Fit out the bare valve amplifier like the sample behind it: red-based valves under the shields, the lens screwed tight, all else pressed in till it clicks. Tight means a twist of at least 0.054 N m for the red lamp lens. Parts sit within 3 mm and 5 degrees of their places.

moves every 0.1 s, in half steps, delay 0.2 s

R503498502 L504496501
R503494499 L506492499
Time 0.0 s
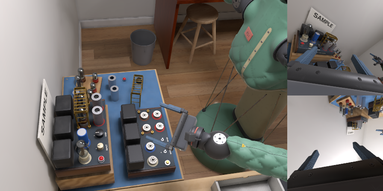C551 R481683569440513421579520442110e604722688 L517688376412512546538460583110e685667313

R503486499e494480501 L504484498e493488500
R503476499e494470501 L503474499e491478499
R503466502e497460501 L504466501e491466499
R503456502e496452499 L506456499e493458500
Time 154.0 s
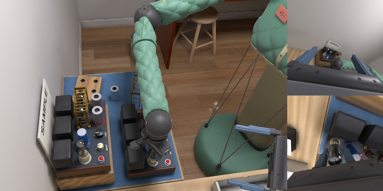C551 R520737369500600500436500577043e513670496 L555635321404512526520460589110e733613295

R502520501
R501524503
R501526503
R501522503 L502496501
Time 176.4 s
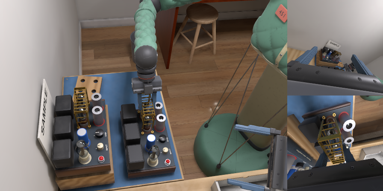C551 R513722413507592462599500516044e520691558 L555635321404512526520460589110e733614295

R501508503
R502504501
R502502504
hold
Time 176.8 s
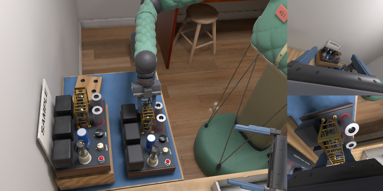C551 R513727413506592461599500516044e521693559 L555635321404512526520460589110e733614295

R501502503
hold
hold
hold
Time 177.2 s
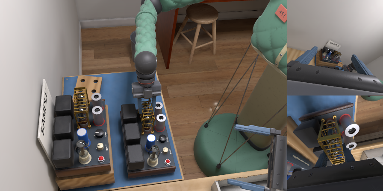C551 R513728413506592461599500516044e521694559 L555635321404512526520460589110e733614295

R501502503
R502506501
R502510501
R500510500
R500514500
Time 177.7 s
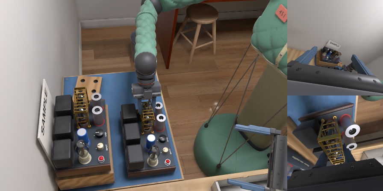C551 R514729413506592462599500516044e522694559 L555635321404512526520460589110e733614295

R500520500
R501524498
R501528498
R501528498
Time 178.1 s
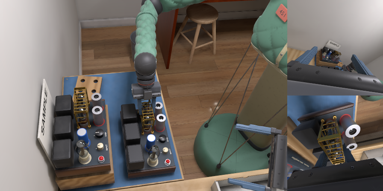C551 R513729412507592461599499516044e522694558 L555635321404511526520460589110e733614295

R503526499
R503516499
R502506501
R502498501
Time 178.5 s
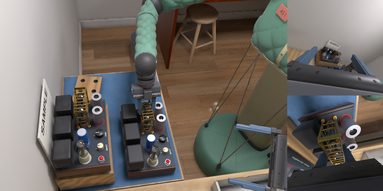C551 R513729413506592461599500515044e522694559 L555635321404512526520460589110e733614295

R502494504
R502492504
hold
hold
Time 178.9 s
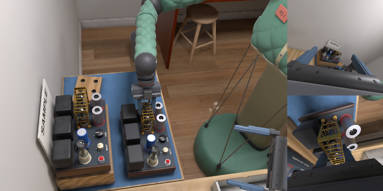C551 R513729413506592461599500515044e522694559 L555635321404512526520459589110e733614295

hold
R502496504
hold
hold
hold
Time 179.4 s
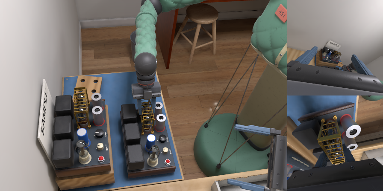C551 R513729413506592461599500515044e522694559 L555635321404512526520460589110e733614295

R501496503
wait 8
R501498503500500500520
hold
hold
hold
hold
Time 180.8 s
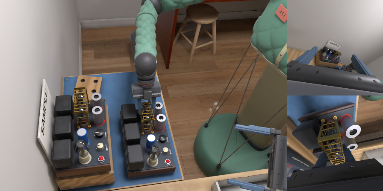C551 R513729413506592461599500515054e522694559 L555635321404512526520460589110e733614295

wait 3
R503482502
R503464502
R508444503501500503500
R521430502503502509500
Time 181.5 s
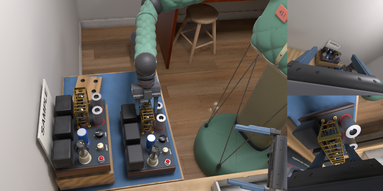C551 R513729413506592461599500515064e521694559 L555635321404512526520460589110e733614295

R542418502506504519500
R559412502510506528500
R565420504510506531500
R561438503510504528500
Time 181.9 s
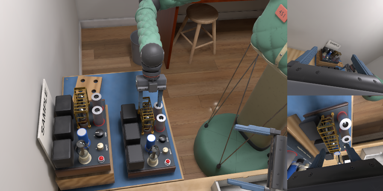C551 R517715413499593463599506514064e518688557 L555635321404512526520460589110e733614295

R545464504510504521500
R534484504506504516500
R518498502503502509500
R508504503
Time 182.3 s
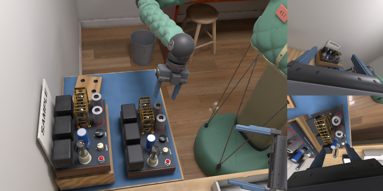C551 R530702413479593471596525512064e514682548 L555635321404511526520460589110e733614295

hold
hold
hold
hold
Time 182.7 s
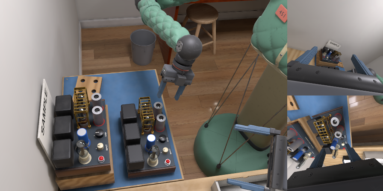C551 R532703413475593472595529511064e513682546 L555635321404512526520460589110e733613295

R501498503
hold
hold
hold
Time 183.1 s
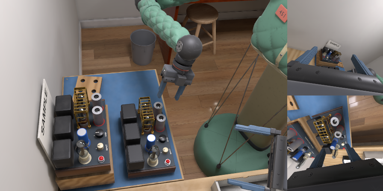C551 R532703413475593472595529511064e513682546 L555635321404512526520460589110e733614295

hold
hold
hold
hold
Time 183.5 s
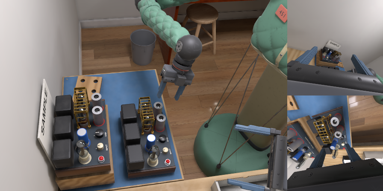C551 R532703413475593472595529511064e513682546 L555635321404512526520460589110e733614295

done
